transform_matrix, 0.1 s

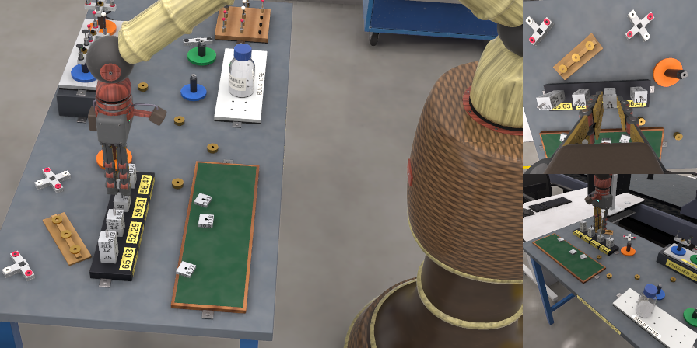R 786 130 93, 0 1 -100, -3 -100 -1, 27. Camera 529 1379 1231, -1 -75 -66, -100 -3 4
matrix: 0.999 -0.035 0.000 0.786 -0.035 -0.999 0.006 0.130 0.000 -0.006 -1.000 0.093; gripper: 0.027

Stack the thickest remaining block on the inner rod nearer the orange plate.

matrix: 0.999 -0.035 -0.001 0.787 -0.035 -0.999 0.005 0.130 -0.002 -0.005 -1.000 0.072; gripper: 0.037
